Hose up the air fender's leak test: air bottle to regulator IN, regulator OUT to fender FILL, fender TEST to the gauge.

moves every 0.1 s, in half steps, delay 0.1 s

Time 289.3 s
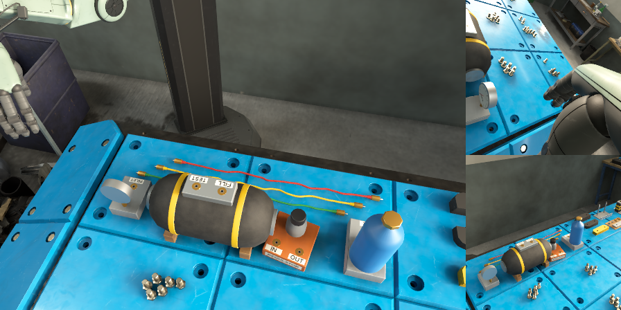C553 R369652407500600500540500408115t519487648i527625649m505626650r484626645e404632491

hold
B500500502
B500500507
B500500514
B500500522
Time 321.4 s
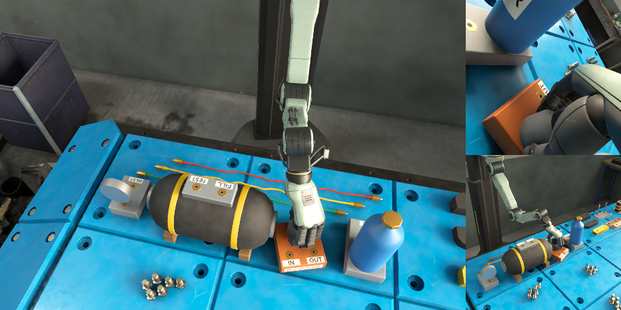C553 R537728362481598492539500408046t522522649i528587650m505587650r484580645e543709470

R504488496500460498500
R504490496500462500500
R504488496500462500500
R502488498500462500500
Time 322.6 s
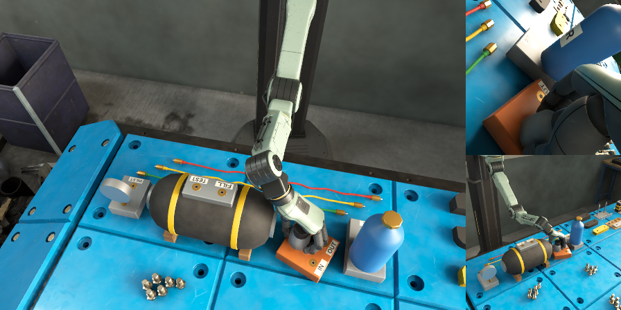C553 R537729357494598480595500470046t522522649i527588650m505587650r484580645e531691455

R498492494500466500500
R498494496500470500500
R500500500502480500500
R500504502502490500500
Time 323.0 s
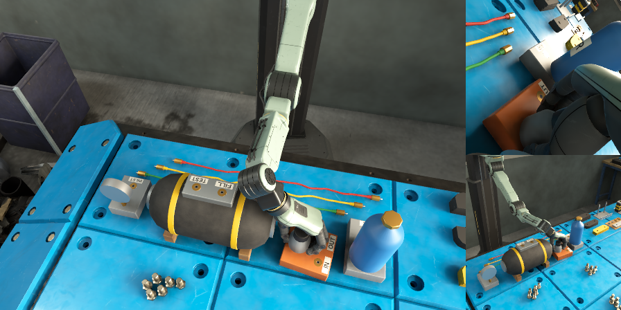C553 R537729355499598479600500492046t522522649i527588650m505587650r484580645e528680448

R500508502t497547483m501483494
R500510502t497536490i500477494m501487496
Rt499513498i500492499m500495499
R502510504500498502500t501500500i500501500m500499500
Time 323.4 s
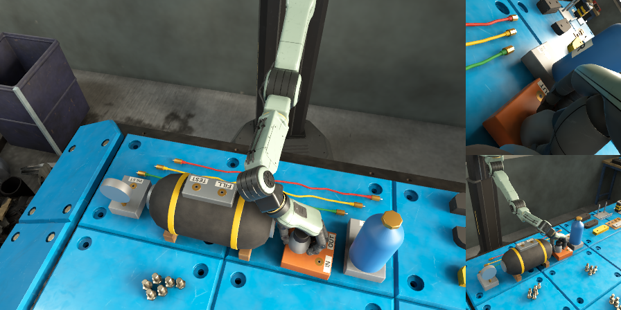C553 R537729355499598479600499494047t520522649i528588650m505588650r484580645e528676446

Rt502500500m500501500r500501500
R500510504t502500500i500501500r500502500
Ri500502500m500501500
Rt501498499i500504500m500503499r500504500
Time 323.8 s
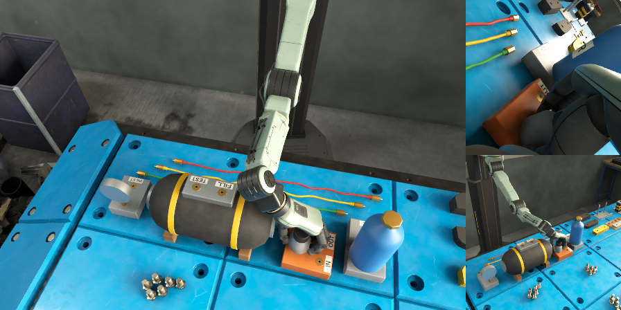C553 R537729355499598479600500495051t521519649i527589650m505589650r484581645e528677446

Rt500495499i500508500m500506499r500509500
Rt499493499i500512500m501510499r500514500
Rt498494500i500516500m501510500r500515500
Ri501515499m500506500r500511500
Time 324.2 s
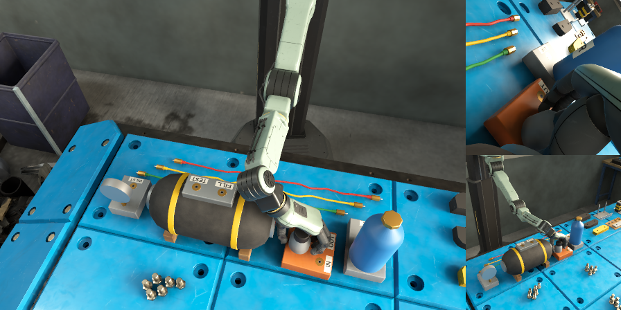C553 R537729355499598479600500495064t521513648i527596650m505597650r484593645e528677446

Ri501512499m500501500
Rt499500500r500502500
Ri500503500
Ri500500501
Ri500498501
Ri501497501
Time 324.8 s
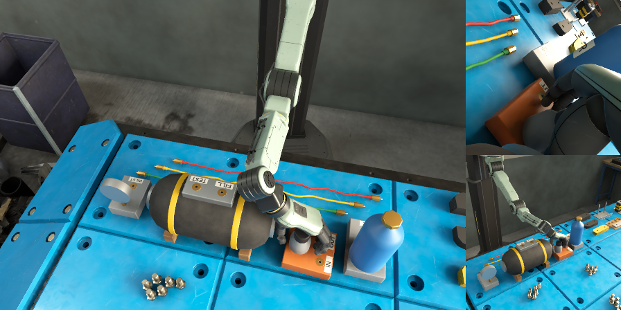C553 R537729355499598479600500495074t519511648i527609649m505600650r484601645e528677446

R500506502502502500500t500501501i501496501
R500506500502510500500i501495501
R500502500502520500500i501495500
R500500500502536498500i500494500
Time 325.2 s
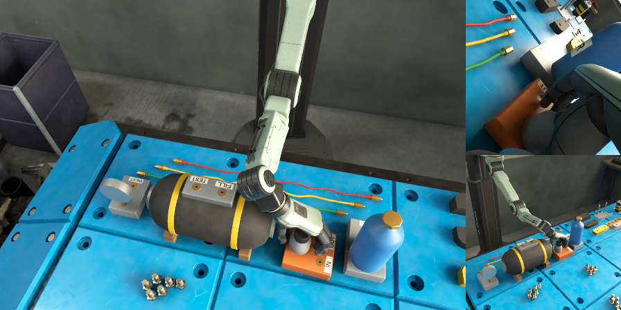C553 R537729355499598480599499490072t519512649i528605650m505600650r484601645e528678447

R502498498502550496500
R502496496502556494500i499498500
R504494496502558494500
R502496496504560494500
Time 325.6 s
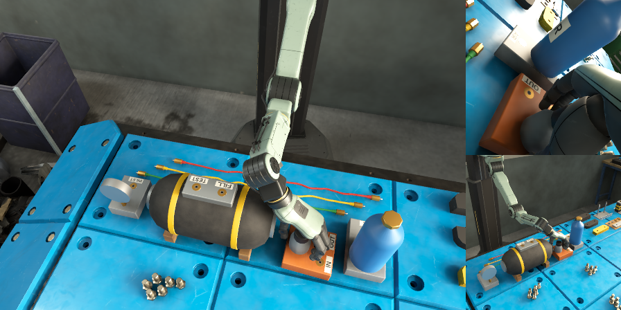C553 R537728354495598483589496454069t519512649i528601650m505600650r484601645e530690454

R502498496504560494500i500499500
R502500496502560494500
R502500496502560494500
R500498498502560494500
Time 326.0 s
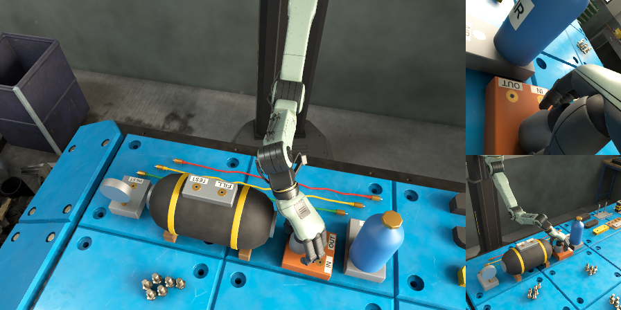C553 R537728354494599488558494419069t519512649i527600650m505600650r484601645e535699461

R500498498502558494500
R500500498502558494500
R502500498502560494500
R502502498502560494500
